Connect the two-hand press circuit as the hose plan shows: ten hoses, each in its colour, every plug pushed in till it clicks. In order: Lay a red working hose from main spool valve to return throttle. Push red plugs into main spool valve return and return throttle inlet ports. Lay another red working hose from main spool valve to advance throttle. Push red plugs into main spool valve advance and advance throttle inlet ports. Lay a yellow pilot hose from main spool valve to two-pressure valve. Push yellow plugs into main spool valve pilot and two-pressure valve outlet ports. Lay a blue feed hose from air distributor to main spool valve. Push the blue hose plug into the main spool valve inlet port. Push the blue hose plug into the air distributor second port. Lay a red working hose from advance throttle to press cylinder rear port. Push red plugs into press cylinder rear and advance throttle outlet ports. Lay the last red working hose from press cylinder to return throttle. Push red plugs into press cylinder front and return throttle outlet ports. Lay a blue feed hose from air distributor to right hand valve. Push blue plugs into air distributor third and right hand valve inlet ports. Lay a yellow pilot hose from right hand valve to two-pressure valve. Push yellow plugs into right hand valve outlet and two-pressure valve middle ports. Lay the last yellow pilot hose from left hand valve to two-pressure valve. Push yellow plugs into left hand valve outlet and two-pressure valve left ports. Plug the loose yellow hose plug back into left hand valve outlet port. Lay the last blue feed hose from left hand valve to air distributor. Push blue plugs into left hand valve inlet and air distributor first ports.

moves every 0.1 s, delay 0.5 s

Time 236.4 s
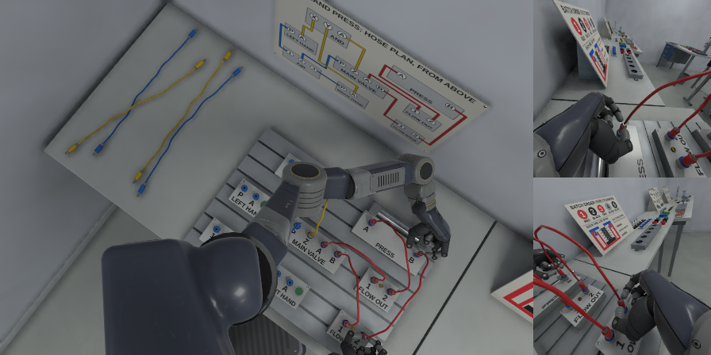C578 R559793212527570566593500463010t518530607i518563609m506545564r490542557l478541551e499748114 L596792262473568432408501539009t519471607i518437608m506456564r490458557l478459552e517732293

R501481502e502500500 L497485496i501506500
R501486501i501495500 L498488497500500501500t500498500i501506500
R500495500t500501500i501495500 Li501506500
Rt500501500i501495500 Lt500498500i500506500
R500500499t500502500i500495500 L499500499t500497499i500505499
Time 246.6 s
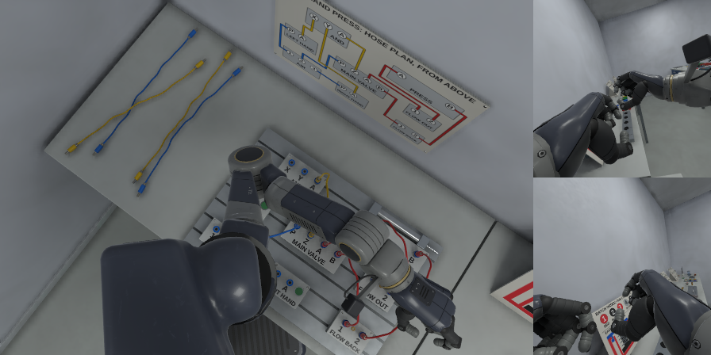C578 R591705211562542566575444465014t518527607i518567608m506543574r490541566l478539559e495754152 L570711222521578441419547533013t517473606i517433608m507456575r490460566l478461560e491733301

B498507521
B498509529
B498511536
B498513542
B497515548
B496517555
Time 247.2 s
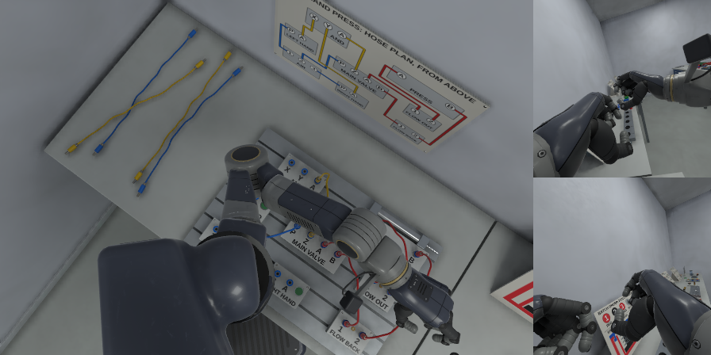C578 R590705216560542568576444468014t518527607i518567608m506543574r490541566l478539559e496754154 L569712226523578441418547531013t517473606i517433608m507456575r490460566l478461560e486733304

B496519560
B495520565
B495521569
B495523573
B494524576
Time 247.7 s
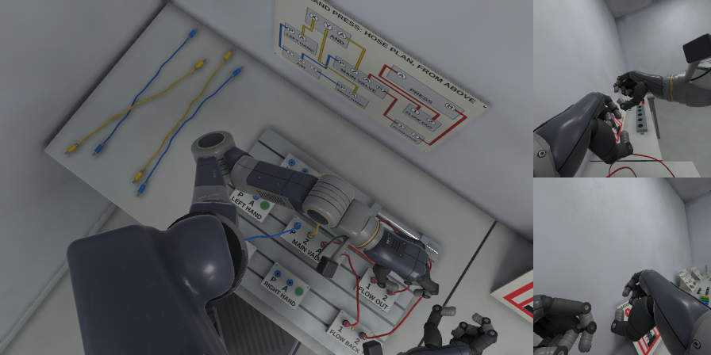C578 R583705241548542577580444480014t518527607i518567608m506543574r490541566l478539559e500754166 L560712248532578446414547517013t517473606i517433608m507456575r490460566l478461560e464733312

B494524578
B494524580
B494525581
B494525581
B494525581
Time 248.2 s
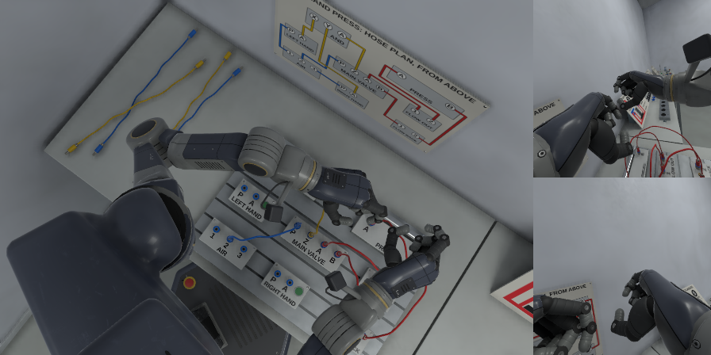C578 R561704280526542587583444502014t518527607i518567608m506543574r490541566l478539559e501754186 L537711280545578456412547494013t517473606i517433608m507456575r490460566l478461560e427733316

B494525581
B494524579
B494524576
B494523573
B495522570
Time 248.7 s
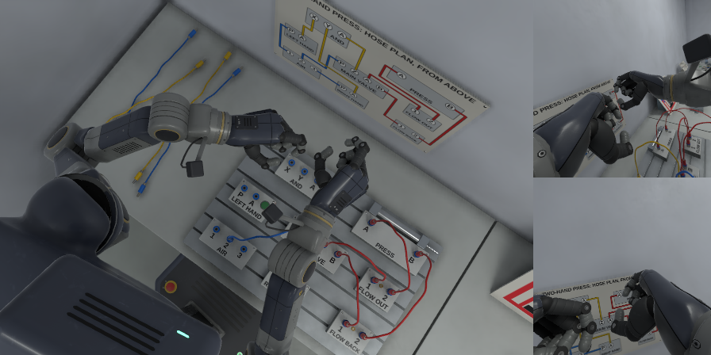C578 R524704316498542591578444527014t518527607i518567608m506543574r490541566l478539559e496754208 L501711309556578472418547467013t517473606i517433608m507456575r490460566l478461560e386733309

B495520566
B496519561
B496517556
B497515550
B497513544
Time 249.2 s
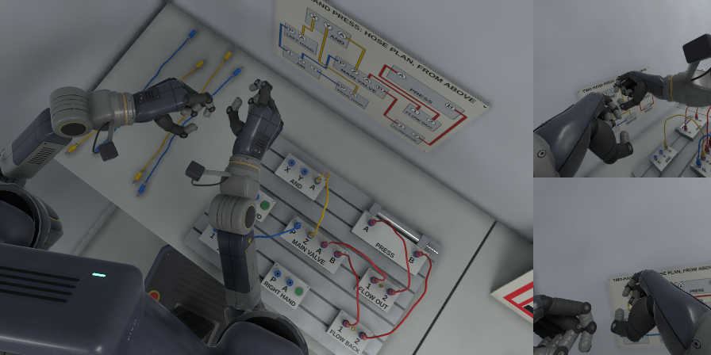C578 R480704338472542586566444549014t518527607i518567608m506543574r490541566l478539559e485754227 L460711324562578490432547445013t517473606i517433608m507456575r490460566l478461560e350733291

B498512538
B498510531
B498507523
B499505516
B500503509
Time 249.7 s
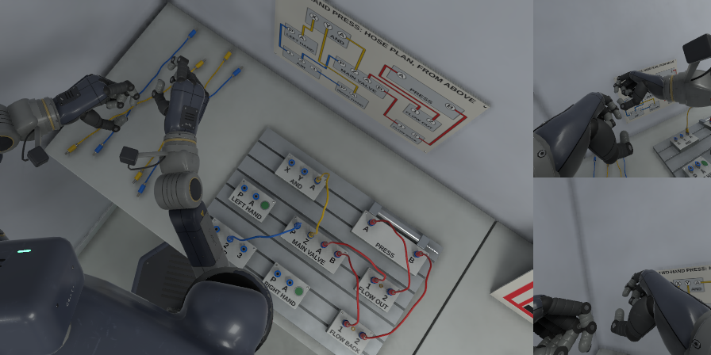C578 R445704345453542578554444562014t518527607i518567608m506543574r490541566l478539559e475754237 L428711328563578504445548431013t517473606i517433608m507456575r490460566l478461560e329733273

hold
hold
hold
hold
hold
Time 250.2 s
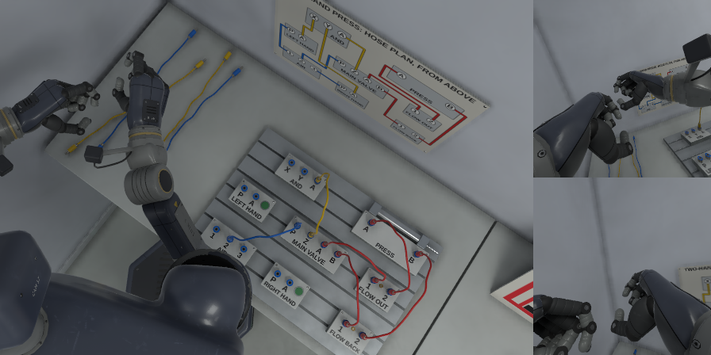C578 R429704346446542573548444567014t518527607i518567608m506543574r490541566l478539559e470754241 L414711327562578510452548426013t517473606i517433608m507456575r490460566l478461560e322733264

hold
hold
hold
R506504504499499495500 L503505503498495503500
R511508510499497490500 L505510507495491506500
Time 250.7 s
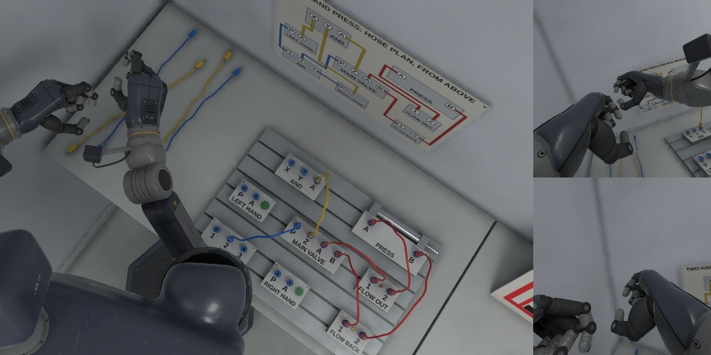C578 R429704346446542573548444567014t518527607i518567608m506543574r490541566l478539559e470754241 L414711327562578510452547426013t517473606i517433608m507456575r490460566l478461560e322733264

R515511514499496488500 L506512509494488507500
R517513517498496486500 L507514512493486508500
R519516520497496485500 L508517513493485509500
R520517521497496485500 L508519515493485509500
R521517522498496485500 L508521515493485508500
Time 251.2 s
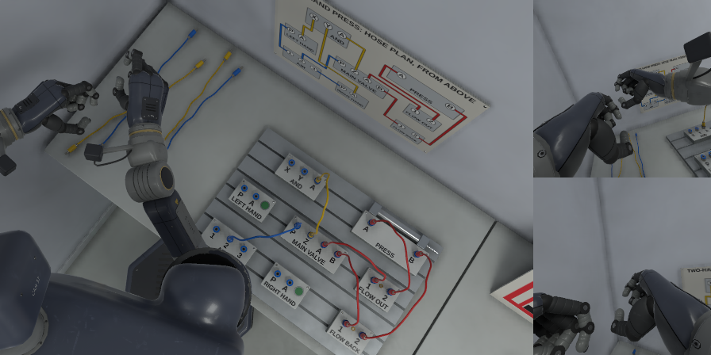C578 R431707348448547571542441569014t518527607i518567608m506543574r490541566l478539559e469754242 L415714329558581511455543421013t517473606i517433608m507456575r490460566l478461560e322732267

R522518522498495484500 L508523515493486508500
R522518522498495484500 L507525513493486509500e518494528
R522519522498496485500 L507526510493485509500e519494526
R521519522498496485500 L506527507493485509500
R521518522498496484500 L505528504493486509500
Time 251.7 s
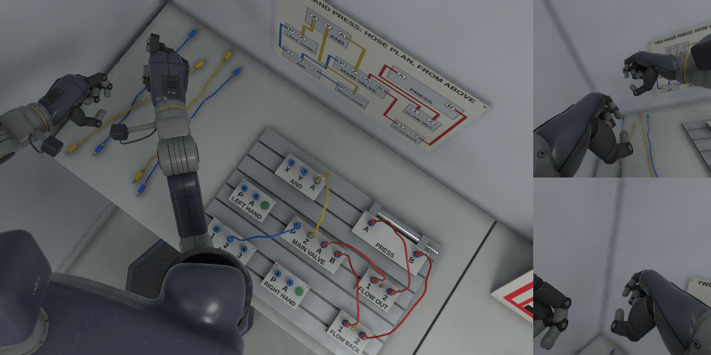C578 R441716360458563565519436575014t518527607i518567608m506543574r490541566l478539559e463753249 L418724337541590513475525407013t517473606i517433608m507456575r490460566l478461560e329729284

R521518522498496484500 L504529499493486509500
R520519522498496485500 L502528496493486509500
R520519522498496485500 L501527492493486508500
R521519522498496485500 L500527489493486508500e520503508
R521519522498496485500 L500526486493486509500e520503507
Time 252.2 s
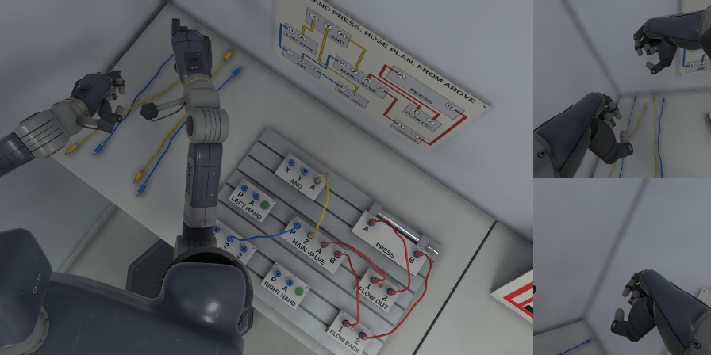C578 R454728373473577559493438578014t518527607i518567608m506543574r490541566l478539559e460750261 L421740343523597508499508400013t517473606i517433608m507456575r490460566l478461560e340728296

R520519522498495484500 L499525484493486509500e522505504
R520520522498495484500 L498524483493486509500e521506501
R519521520498496485500 L498524482493486509500e520504502
R517523518498496485500 L499524482492486508500e513486517
R516527516498496485500 L498524483492486508500e510469530
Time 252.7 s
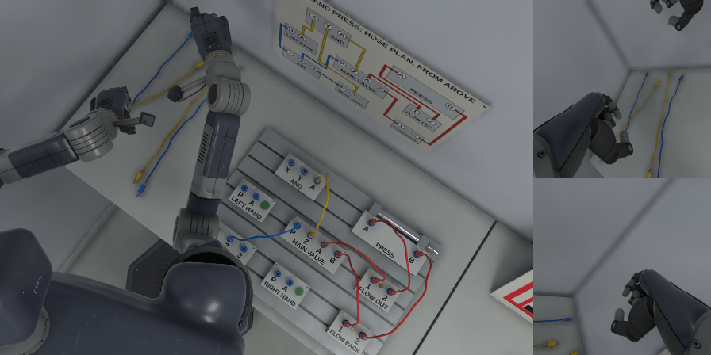C578 R466739386492584553469447579014t518527607i518567608m506543574r490541566l478539559e461746274 L420756338506600498526497403013t517473606i517433608m507456575r490460566l478461560e352730300

R513531512498496485500 L497523484493485509500e513470527
R511533509498496485500 L497523483493485509500e517480518
R508534504498496484500 L497523483492485508500e518488511
R504535499499496485500 L497523483492486508500e518494506
R501536495498496485500 L497523483493486508500e519499502
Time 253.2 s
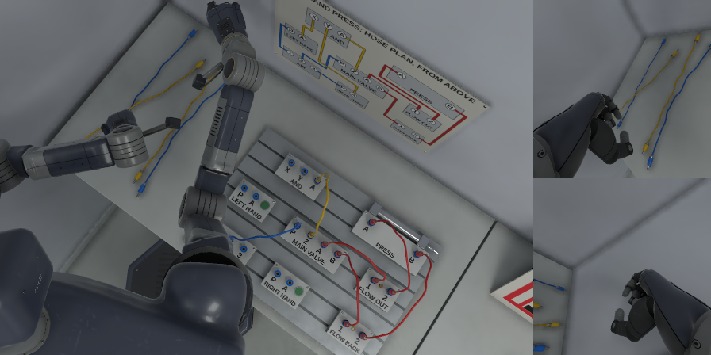C578 R477753398513586549449463578014t518527607i518567608m506543574r490541566l478539559e466742283 L419770328492598484552490415013t517473606i517433608m507456575r490460566l478461560e360726307

R499536493498496485500 L497523484493486508500e518502499
R497535492498496485500 L497522485492486508500e518503498
R496534491498496486500 L498520486492486508500e518504497
R497531491499497491500 L498518488493486508500e518504496
R498529491 L498516489493486508500e518504496
